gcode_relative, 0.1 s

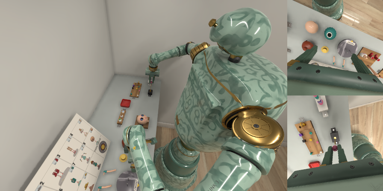R 265 -456 987, 0 1 -100, -99 14 0, 17. L 371 178 1006, -1 0 -100, 0 100 0, 110. Base. Camera 359 429 1675, -3 -72 -70, -100 -1 5

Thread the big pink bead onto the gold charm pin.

T1 G91 G1 X0.0 Y0.0 Z0.0 A0.0 B0.0 C0.0 S0.3
